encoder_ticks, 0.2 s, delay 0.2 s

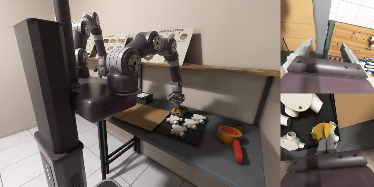R joints 1 62 18 68 1 16 -2, 592 -195 55, 26 0 -97, 0 100 0, 7. L joints 31 21 27 107 0 24 -31, 354 366 187, 0 0 -100, 0 100 0, 94. Torso joints 794. Base. Camera -288 -558 456, 74 61 -30, 64 -77 2
2057,2752,2258,2825,2061,2234,2030,7,2401,2290,2359,3269,2049,2324,1693,94,794,0,0,2048

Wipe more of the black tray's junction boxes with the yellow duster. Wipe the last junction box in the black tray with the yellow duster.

2082,2819,2211,2736,2073,2308,1995,6,2401,2290,2359,3268,2049,2324,1694,94,794,0,0,2048
